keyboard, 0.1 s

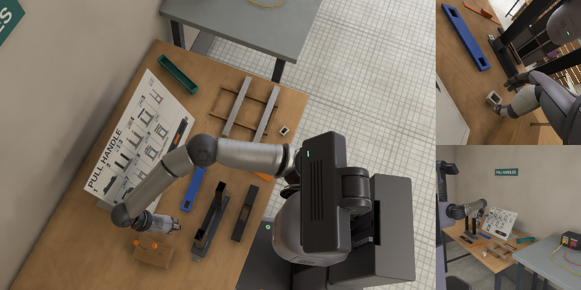R -152 1293 244, 0 100 0, 100 0 -8, 42, tips 13 12 104, 20 66 105, 5 67 105, -8 34 56. Base. Camera 1349, 1 93 37, 100 -1 0

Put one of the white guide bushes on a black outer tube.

> f4
